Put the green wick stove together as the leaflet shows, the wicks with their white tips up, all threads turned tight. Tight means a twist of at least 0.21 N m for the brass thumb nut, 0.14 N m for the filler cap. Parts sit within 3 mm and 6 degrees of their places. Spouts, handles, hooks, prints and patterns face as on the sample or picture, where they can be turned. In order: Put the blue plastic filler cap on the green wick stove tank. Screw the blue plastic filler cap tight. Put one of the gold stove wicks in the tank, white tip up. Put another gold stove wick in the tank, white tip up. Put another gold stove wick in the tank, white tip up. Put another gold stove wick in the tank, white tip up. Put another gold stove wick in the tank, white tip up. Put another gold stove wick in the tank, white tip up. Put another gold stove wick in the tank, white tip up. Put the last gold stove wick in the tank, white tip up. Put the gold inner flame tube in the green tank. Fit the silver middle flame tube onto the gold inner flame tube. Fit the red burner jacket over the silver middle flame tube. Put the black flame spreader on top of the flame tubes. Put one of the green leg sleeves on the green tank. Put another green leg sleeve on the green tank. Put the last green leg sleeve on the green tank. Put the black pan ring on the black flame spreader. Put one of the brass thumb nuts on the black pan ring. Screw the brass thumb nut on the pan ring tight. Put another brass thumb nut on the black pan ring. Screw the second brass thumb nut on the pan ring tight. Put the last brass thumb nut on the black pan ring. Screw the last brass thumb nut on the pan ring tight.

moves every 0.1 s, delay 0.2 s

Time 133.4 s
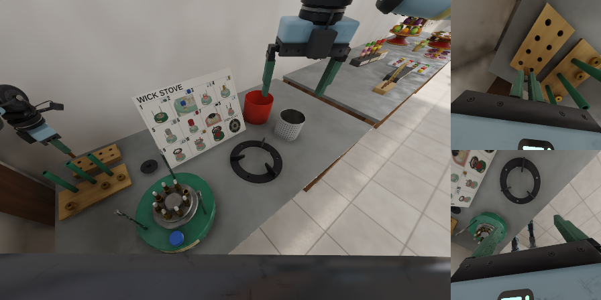C549 R536545331500600499600500499110e598508287 L351607343498600500583502445011e367537270

L539469486499491499500
L541471486499491500500
L543474485499491500500
L545477485499491499500e499490494
L546480484499490499500e501489498
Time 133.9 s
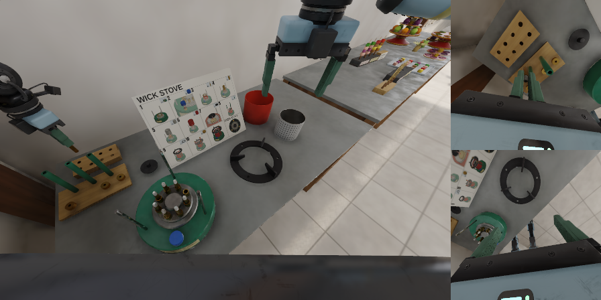C549 R536545331500600499600500499110e598508287 L372590336498600501592502460011e362529260

L547482484499488500500e502490500
L547484484500487500500e503491502
L548486484500488499500e505490505
L548488483499489499500
L549489483499488500500
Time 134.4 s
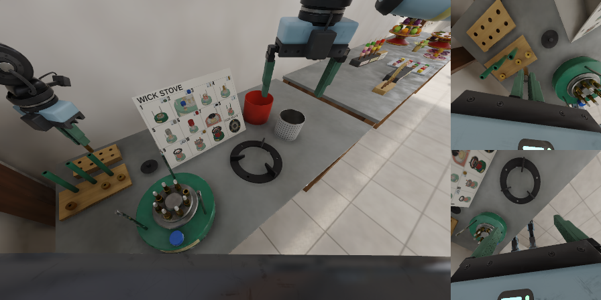C549 R536546331500600499600500499110e598508287 L398580327498600501598502481011e362524258

L549490484500488500500
L549492484500487499500e513485514
L548494483500487499500e516483516
L549497483500487500500e519483519
L549499483500488500500e523483521
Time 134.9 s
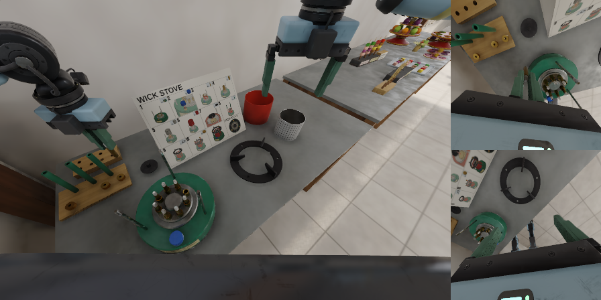C549 R536546331500600499600500499110e598508287 L424575317498600500600502503011e367517264

L549504483499489499500e526486523
L549507484500490499500e528488524
L547514484500490500500e531490526
L544521485500489500500e534493526
L539528487500490499500
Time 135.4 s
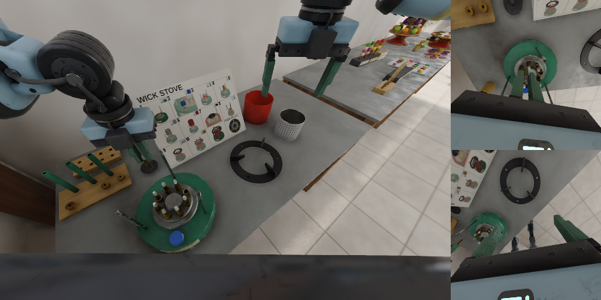C549 R536546331500600499600500499110e598508287 L451577308498600500597502524011e381509276

L532532489500492499500
L521532493500495500500
L511529497
L504521499
L501513500
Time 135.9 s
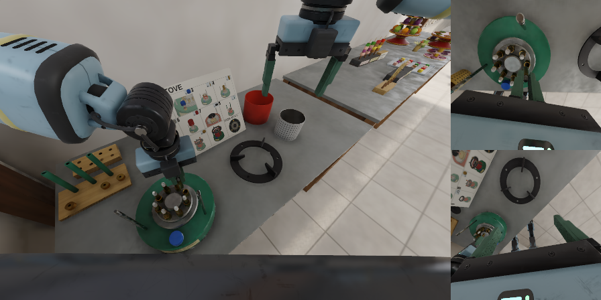C549 R536545331500600499600500499110e598508287 L468592302498600500593502537011e397509289

L500506500
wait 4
L500500500
L500501500
L500502500
L500504500
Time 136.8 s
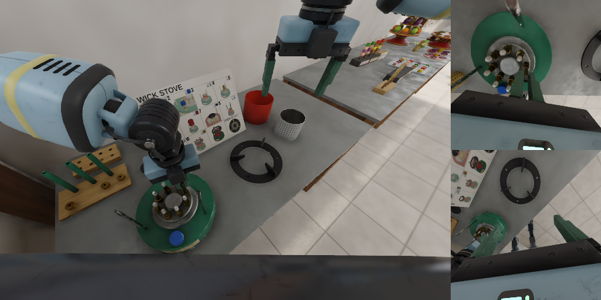C549 R536545331500600499600500499110e598508287 L469597302498600500593502537011e399512292

L500505500
L499506500
L499506500
L500507500
L500507500e503501502
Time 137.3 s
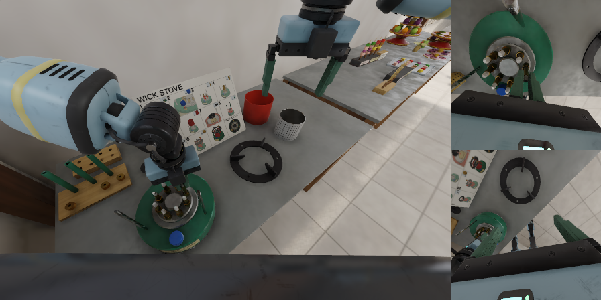C549 R536545331500600499600500499110e598508287 L469599302498600500593502537011e399514292

L500507500e501499501
L500507500
L500507500
L500507500
L500507500
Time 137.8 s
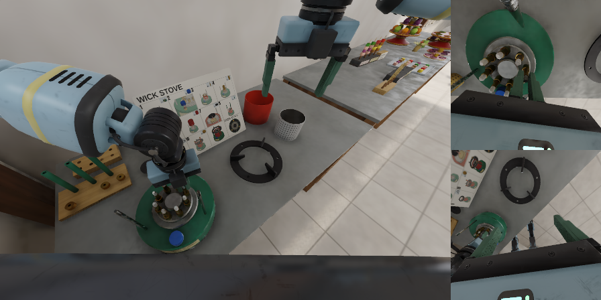C549 R536545330500600499600500499110e598508287 L469602302498600500593502537011e400514293

L500506500
hold
hold
hold
L500504500500500500510
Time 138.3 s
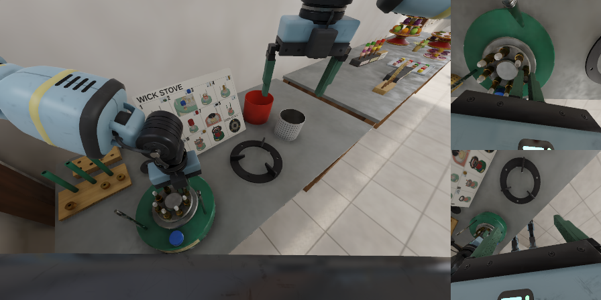C549 R536545330500600499600500499110e598508287 L469604302498600500593502537011e401515294

L500502500500500500509
L500496500
L500488500
L500482499
L499480500500500500540
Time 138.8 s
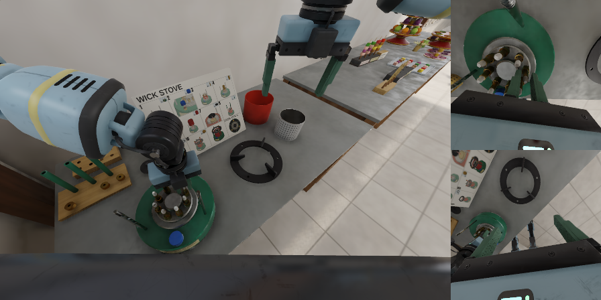C549 R536545330500600499600500499110e598508287 L469603302498600500593502537020e401515293

L493482499500500499540
L484486497500500500540
L472488495500500500539
L462488493e464498473
L458489492e461500468
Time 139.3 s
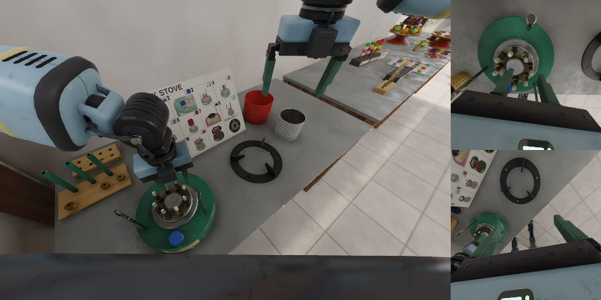C549 R536545330500600499600500499110e598508287 L464594301498600501593501537057e395511289

L460490493e461509468
L466492494e466518473
L473493495
L482496497
L490498499
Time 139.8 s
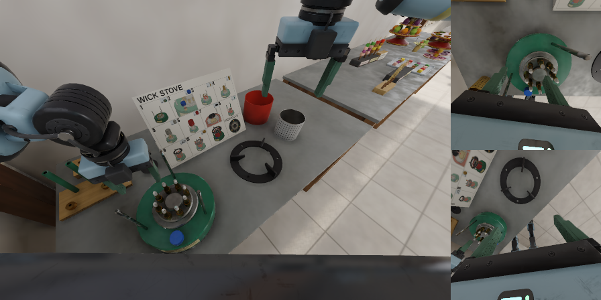C549 R536546331500600499600500499110e598508287 L443588298499600500593501537074e375515273

L495499499
hold
hold
hold
R500496500e500504503 L500497500e498507500
R500488499501500500500e499508506 L500489501e495515501
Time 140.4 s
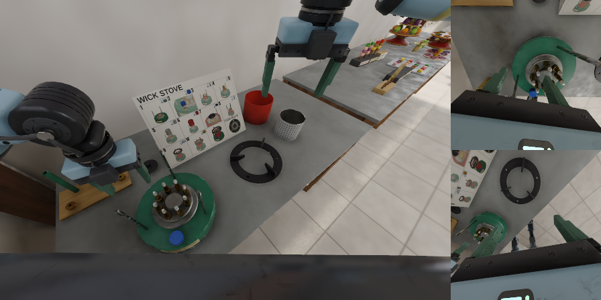C549 R536546331500600499600500499110e598508287 L439588297499600500593501537074e370518268

R500478499e497507507 L500480501501500500500e495517501
R500472499501500500500e494500505 L500474500e496512499
R500474499e493494502 L500474500501500500500e499507499
R500481500e494493500 L500480500e501504499
R500486501e494493499 L500486500e502504498
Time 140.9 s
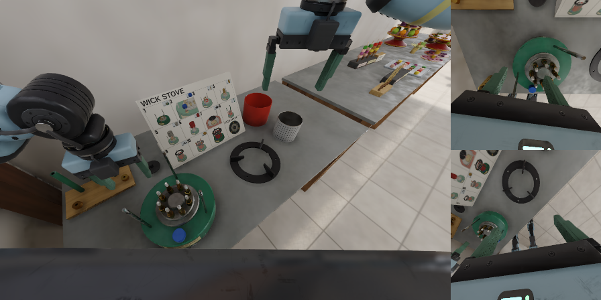C549 R536543333499600501600501499110e597516293 L439585300499600502593501537074e368530271

R500493502e494496498 L500491500499500500500e504507498
R500501502499500500500e495501498 L500499500498500500500e504512498
R500505502498500500500 Le503511499
R500505501 L500504499
hold
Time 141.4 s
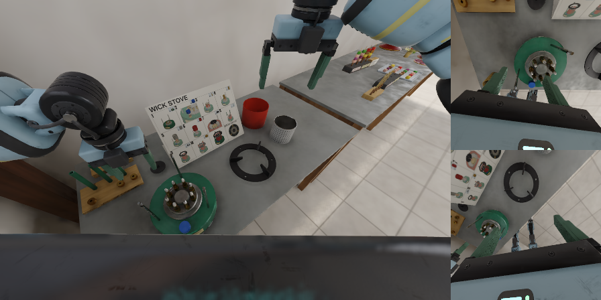C549 R536548342499600501600501499110e594525300 L439590309499600501593501537074e369545279

hold
hold
B500498503
B499494510
B499490518
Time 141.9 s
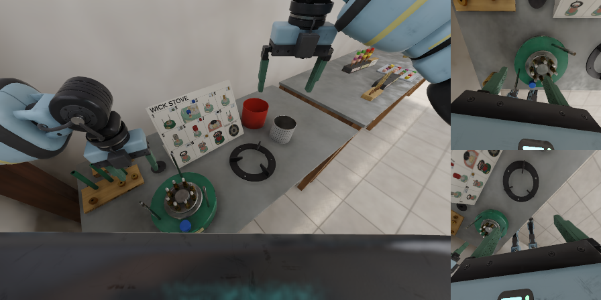C549 R536549342500600499600500499110e593526301 L439591308499600500593501537074e370547279

B499485525
B498481531
B498477538
B498474544
B498471549
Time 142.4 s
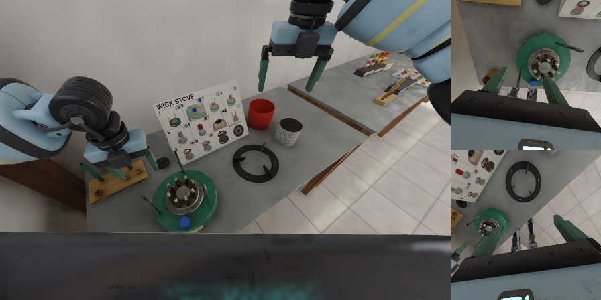C549 R536549342500600499600500499110e593526300 L439591308499600500593501537074e370547279

B497468554
B497466558
B498464560
B498463562
B498462563
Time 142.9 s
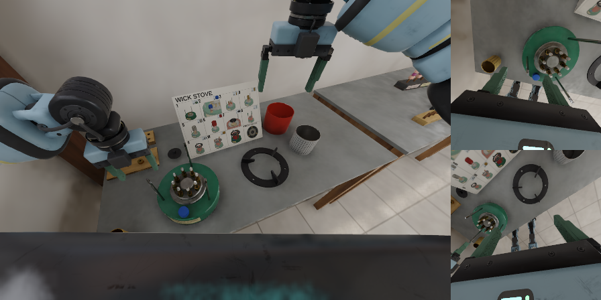C549 R536549342500600499600500499110e593526301 L439591308499600500593501537074e370547279

B498463562
B497463562
B497464561
B498466558
B498468554
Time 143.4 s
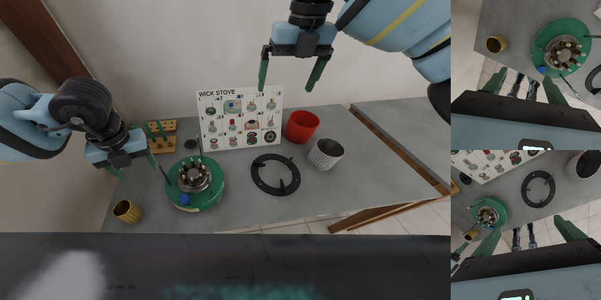C549 R536549342500600499600500499110e593526300 L439591308499600500593501537074e369547279

B498470549
B498473545
B498477539
B498481533
B498485526
